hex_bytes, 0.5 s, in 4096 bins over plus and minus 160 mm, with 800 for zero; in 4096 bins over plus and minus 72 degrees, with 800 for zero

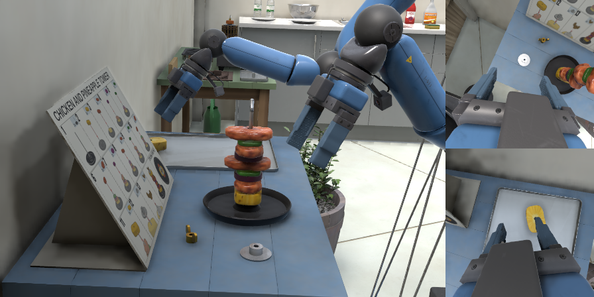R -141 360 1463, -55 80 -22, -36 1 93, 64. L 149 275 902, -45 88 -11, -24 0 97, 94. Base. Camera 474, 1 30 96, 100 -3 0

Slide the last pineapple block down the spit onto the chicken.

7B3A09A238157F67E4529800800800800800800000800800800
